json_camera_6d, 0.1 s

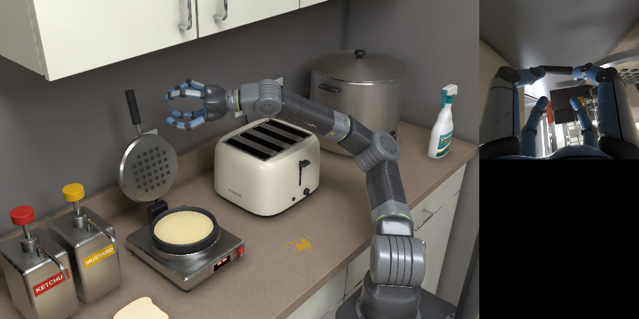R -177 -140 1359, -99 7 12, 2 93 -37, 65, tips 0 -40 146, 40 0 146, 0 40 146, -40 0 146. Camera 942, -1 -87 -50
{"arm": {"position": [-0.177, -0.140, 1.359], "rotation": [0.138, 0.367, 0.920, 0.021, 0.927, -0.373], "gripper": 0.065, "thumb": [0.000, -0.040, 0.146], "index": [0.040, 0.000, 0.146], "middle": [0.000, 0.040, 0.146], "ring": [-0.040, 0.000, 0.146]}}

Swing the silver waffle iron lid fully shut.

{"arm": {"position": [-0.185, -0.141, 1.358], "rotation": [0.139, 0.366, 0.920, 0.021, 0.928, -0.372], "gripper": 0.065, "thumb": [0.000, -0.041, 0.146], "index": [0.041, 0.000, 0.147], "middle": [0.000, 0.041, 0.146], "ring": [-0.041, 0.000, 0.146]}}
